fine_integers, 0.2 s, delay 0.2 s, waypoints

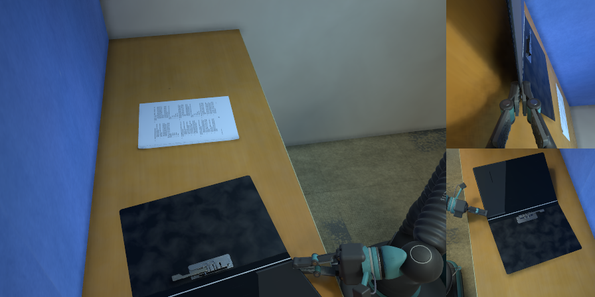R 484 133 783, 91 -28 -31, 16 -46 87, 2. Camera 706 507 1540, -11 -70 -71, -99 16 0
48367,13302,78324,18611,8648,11115,227

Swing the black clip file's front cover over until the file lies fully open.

48429,13699,77524,15859,10655,8318,45
